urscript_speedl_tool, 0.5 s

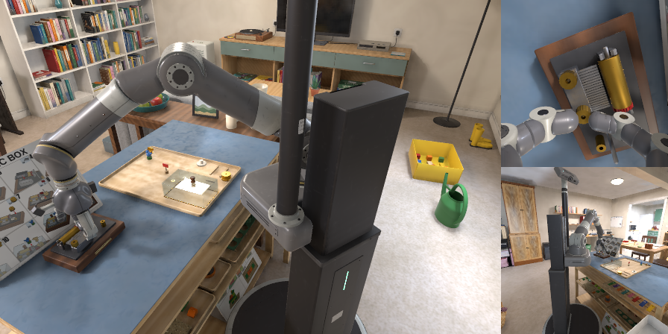R -499 692 723, 0 100 0, -72 0 70, 10, tips 0 -19 158, 30 112 167, 0 15 160, -30 113 167. Base. Camera 1566, 0 54 84, 100 0 0

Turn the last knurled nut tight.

speedl(in_tool([0.000, 0.000, 0.000, 0.00, -0.01, 0.01]), a=5)
rq_move(225)
set_thumb([0.000, -0.007, 0.001])
set_index([0.000, 0.005, -0.004])
set_middle([0.000, 0.010, 0.001])
set_ring([0.000, 0.003, -0.002])
set_base([0.000, 0.000, 0.000])
